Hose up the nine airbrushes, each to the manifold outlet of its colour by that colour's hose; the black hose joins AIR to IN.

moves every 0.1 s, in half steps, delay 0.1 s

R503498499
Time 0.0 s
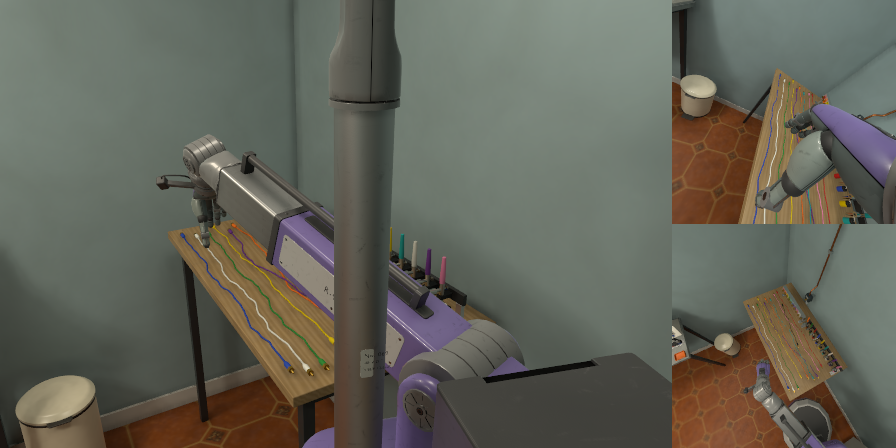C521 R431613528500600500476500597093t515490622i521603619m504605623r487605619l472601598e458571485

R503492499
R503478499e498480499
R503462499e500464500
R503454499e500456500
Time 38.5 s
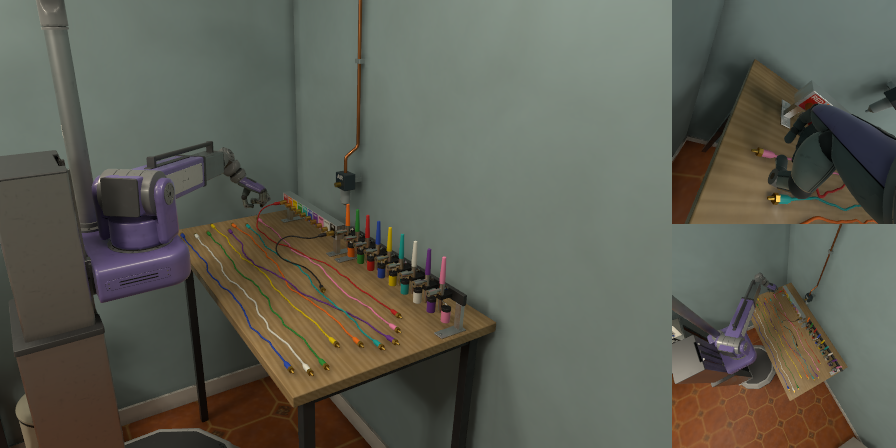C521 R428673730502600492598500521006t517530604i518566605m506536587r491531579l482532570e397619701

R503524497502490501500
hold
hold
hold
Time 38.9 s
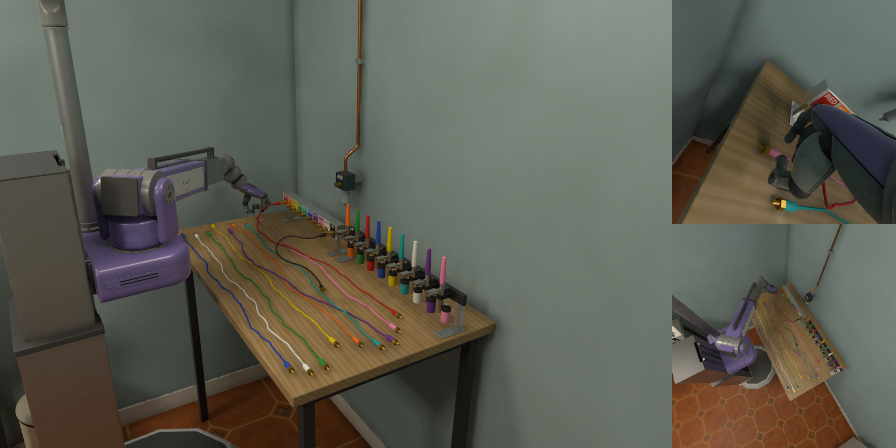C521 R428678730503600492596499529006t517530604i518566605m506536587r491531579l482532570e398623698

R504514495500498500500
R507530494501496503500
R508536495
R508530497500498504500
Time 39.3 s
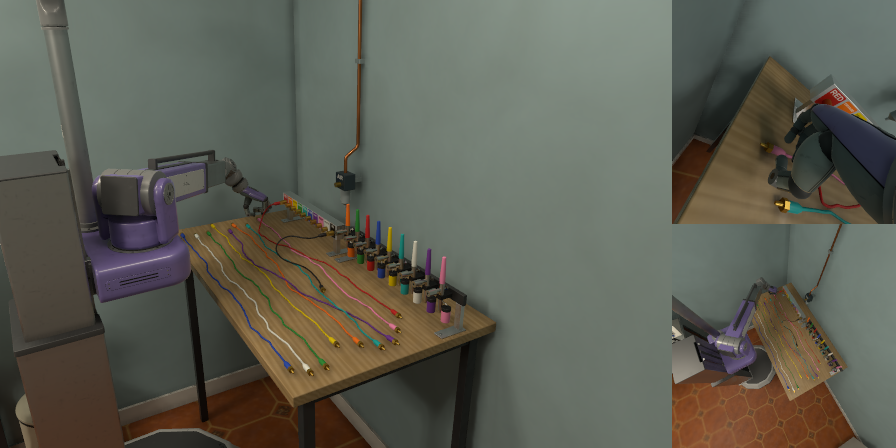C521 R429682730502600493595500530006t517530604i518566605m506536587r491531579l482532570e399626697

R505524498
R501518496
R501512498
R501506498
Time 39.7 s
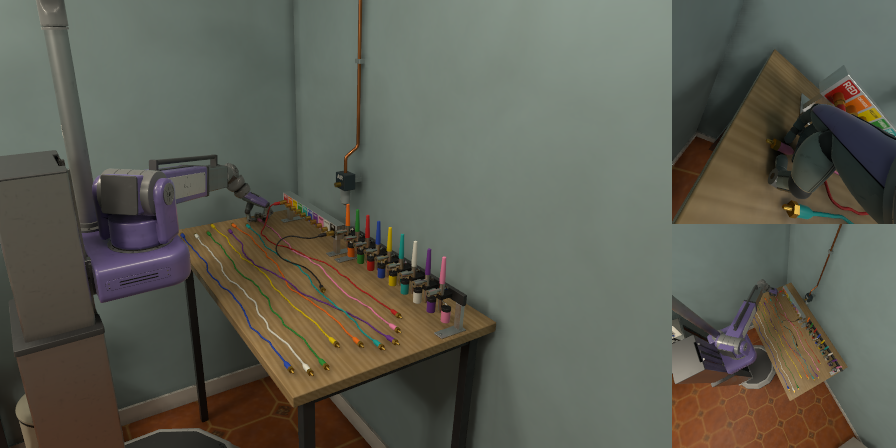C521 R430686730501600492595501531006t517530604i518566605m506536587r491531579l482532570e400630697

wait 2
R498504499t500503500i500498501
Rt500505500i500496500
R497506501
Rt500503500i500496500
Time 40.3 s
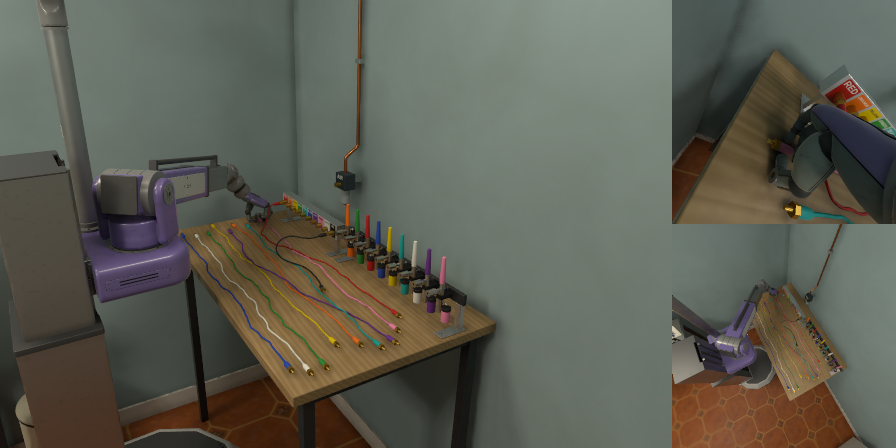C521 R430686730501600493595501531003t517532604i518564604m506536587r491531579l482532570e400631697

R497506501t500502500i500496501
Ri500497501
Rt501502498i500497499
Rt503514492i503487493m500499497r500499496l501500497
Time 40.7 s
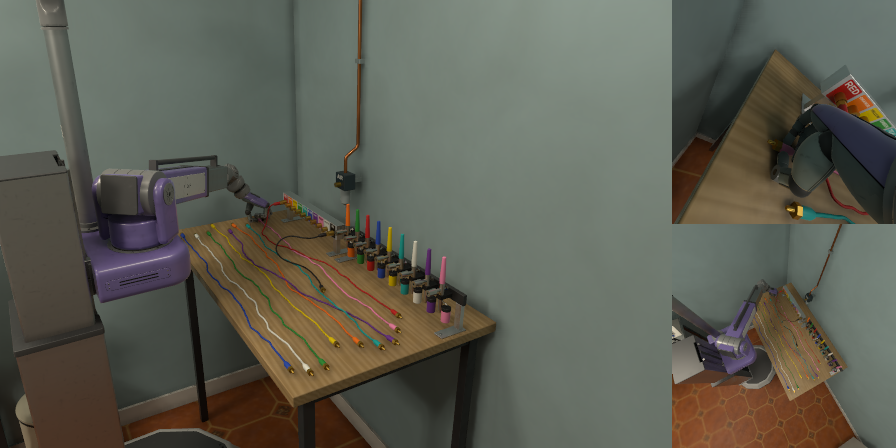C521 R430687730501600493595501531000t517535604i519560603m506536587r491531579l482532570e400631697

Rt504523485i505479485m500498496l501499496
Rt504525483i505478483m500498496r500499496
R498502499m500498496r500499496l501499496
Rt504525482i505479483m500498496r500499496l502500496
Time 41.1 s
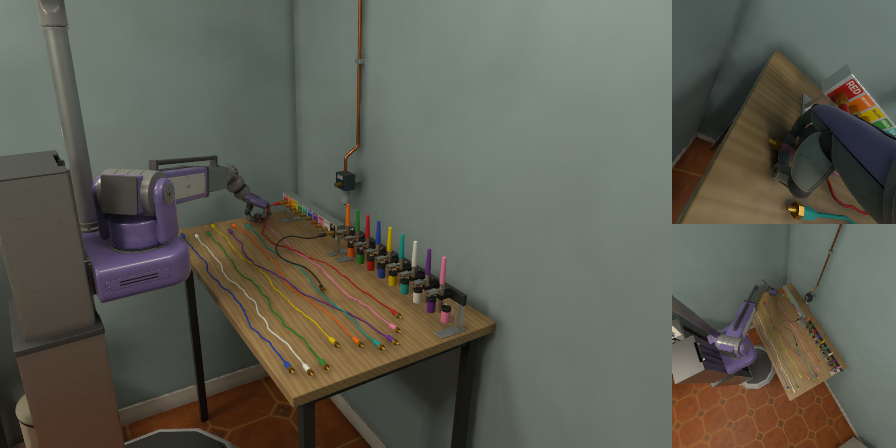C521 R430687730501600493595501531000t517537603i519557602m507534583r492530575l483531567e400631697

Rm500499496r500499496
Rm500499496r500499496l501500496
Ri505478482m500499496r500499496l500499496
R499492497t505525481m500499496r500499496
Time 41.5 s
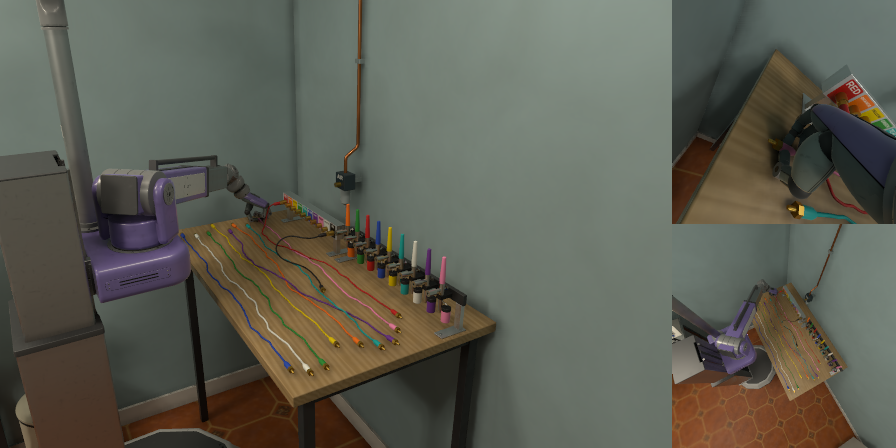C521 R429687730501600493595501531000t517538603i519557602m507533579r492529572l484531562e400631697

R496472499501500498500m500499496r500499496l500500497
R495440496501504496500m500500496r500500496
R497410492500510496500
R500396477499522497500
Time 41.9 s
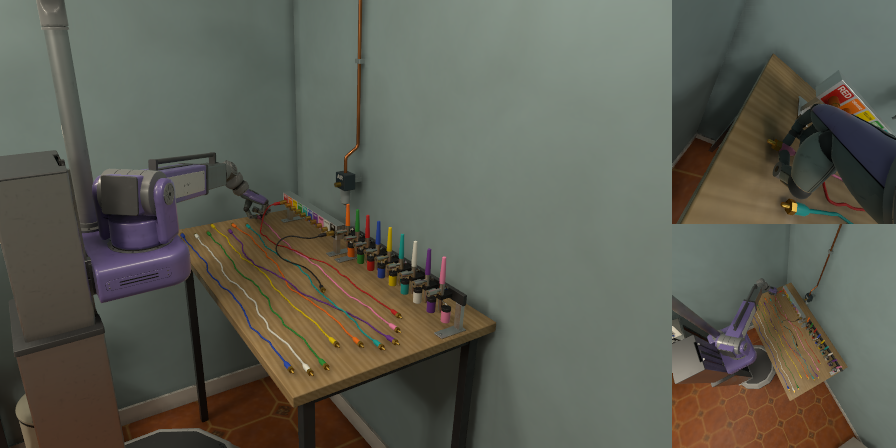C521 R429684730501600493595501530000t517538604i519557603m507532574r492528567l483530558e399627697

R508392456498534499500i506477481m500501498r500500497
R518398436497544501500
R528410421497552503500
R538426414498556506500
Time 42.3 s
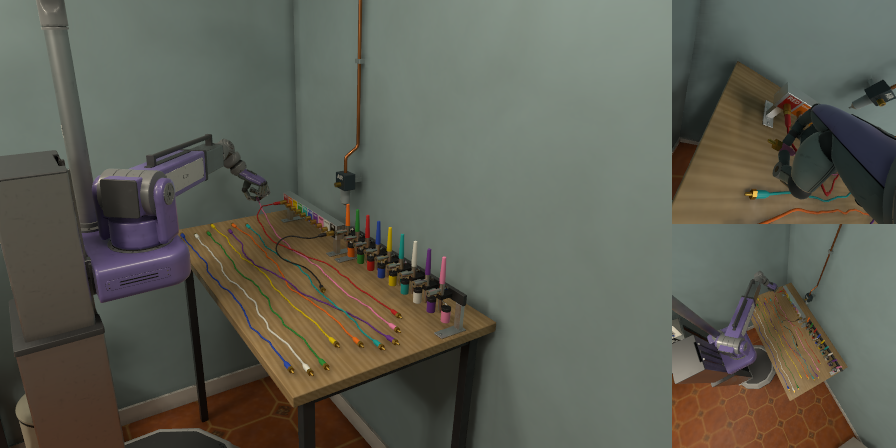C521 R430661723501600492600500509000t517538604i519557603m507533571r492528565l483531557e399609695

R546442408500558506500
R554460403502560507500
R560478401503562508500
R563494402505562508500
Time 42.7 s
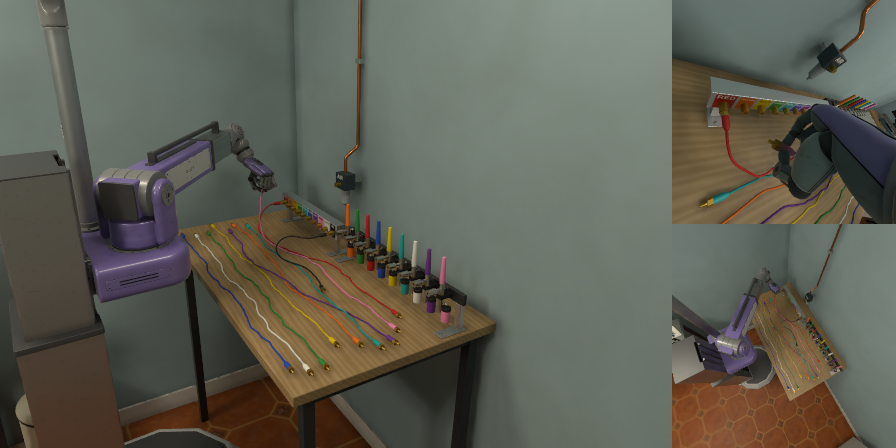C521 R439649705494600494595504470000t517538604i519557603m507533570r492528565l483531556e409598688

R565508405507560509500
R566522406508560507500
R568532406509560505500
R569542409509558505500
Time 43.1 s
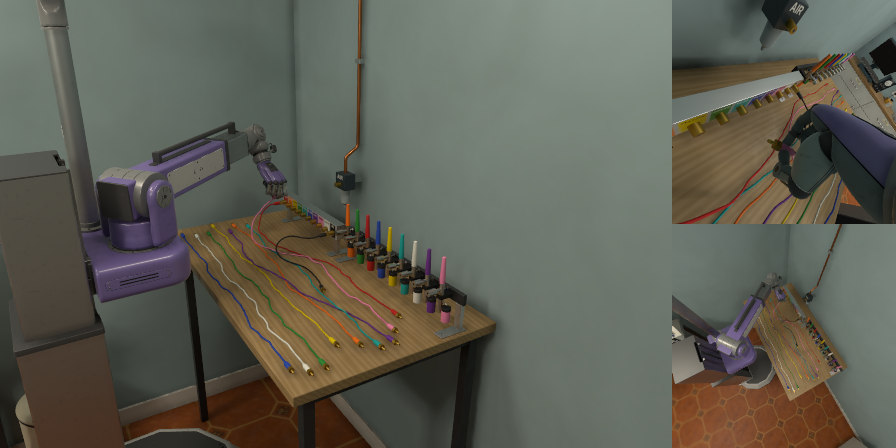C521 R452650687487599504574512434000t517538604i519557603m507533570r492528565l483531556e426597677

R570550413509554504500
R571556422507548503500
R571556437504538501500
R563548460502526501500
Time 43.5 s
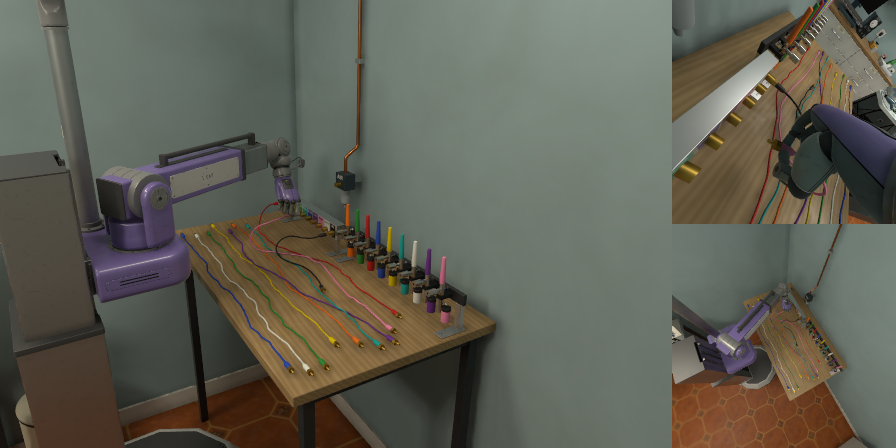C521 R467660670487598516543520412000t517538604i519557603m507533570r492528565l483531556e444605664

R550538481503516499500
R532522495
R513510499
hold
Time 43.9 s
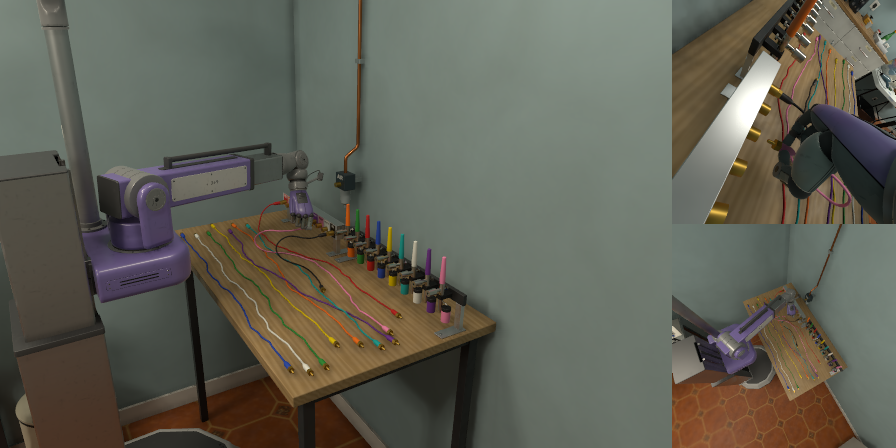C521 R477668666489598519531521407000t517538604i519557603m507533570r492528565l483531556e455611661

hold
hold
R502498501500500500500
R506498502499502502500
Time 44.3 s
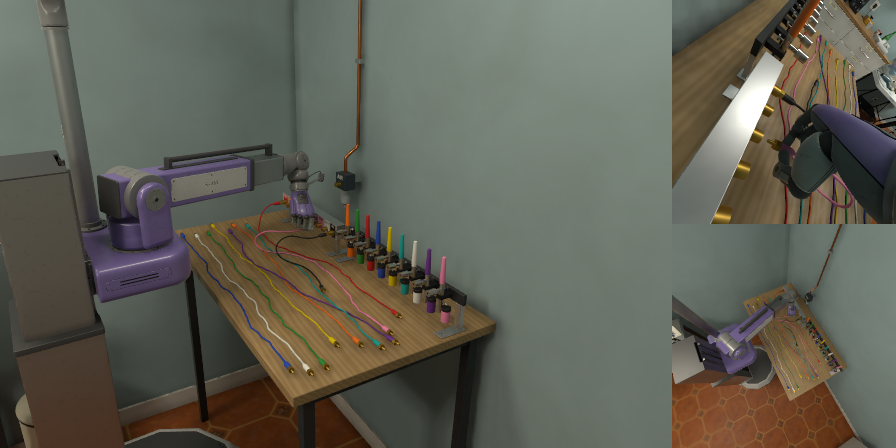C521 R478669666489598519531521407000t517538604i519557603m507533570r492528565l483531556e455612661

R507498503
R507498503
R507498503
R508498501
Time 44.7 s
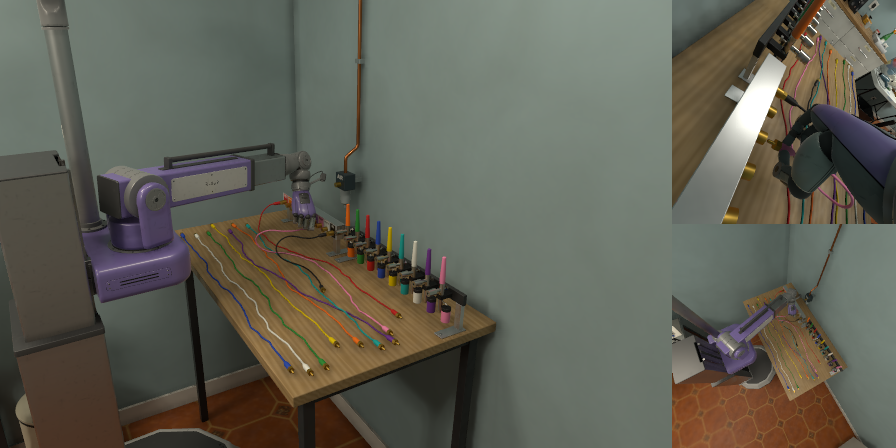C521 R479669667489598518530521407000t517538604i519557603m507533570r492528565l483531556e457612663

R508498501
R508498501
hold
R506500502
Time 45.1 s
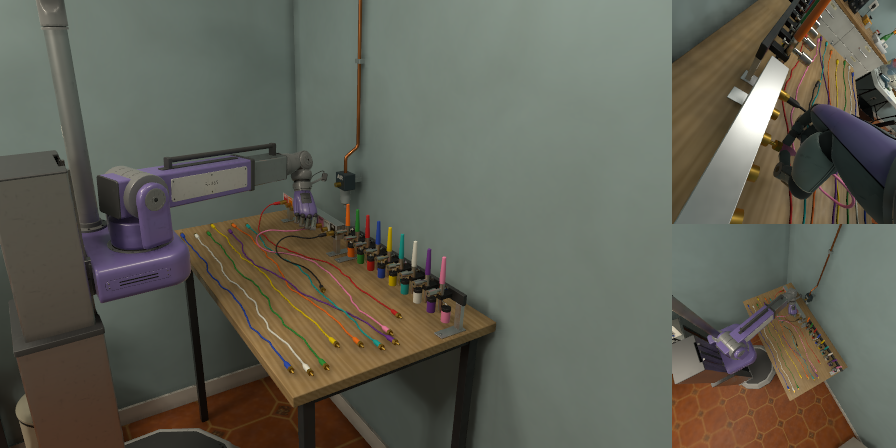C521 R480668668489598518530521407000t516538604i519557603m507533570r492528565l483531556e458612663

R506500502
hold
hold
R499498497
